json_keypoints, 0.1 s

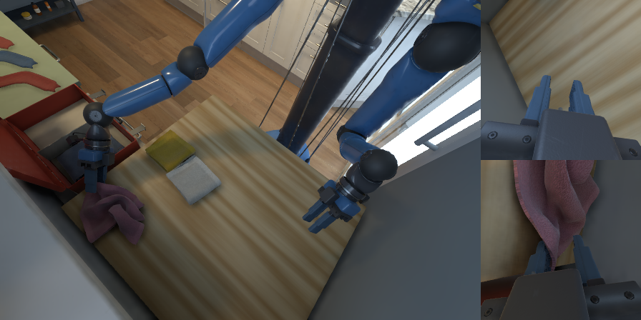R 796 -305 797, 64 42 -64, 54 35 77, 34. L 468 261 909, 67 -6 -74, -59 -65 -48, 28. Base. Camera 731 136 1483, -42 -22 -88, -65 75 12
{"right": {"points": [719.2, -354.8, 874.5, 781.8, -314.3, 776.7, 810.9, -295.5, 817.9]}, "left": {"points": [387.1, 268.8, 997.8, 453.4, 245.3, 897.6, 481.8, 277.0, 920.8]}, "base": [0.0, 0.0, 0.000]}

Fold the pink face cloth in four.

{"right": {"points": [716.1, -356.3, 871.1, 787.9, -310.0, 786.2, 798.7, -303.0, 801.5]}, "left": {"points": [387.0, 268.9, 997.8, 453.3, 245.4, 897.7, 481.7, 277.1, 920.8]}}
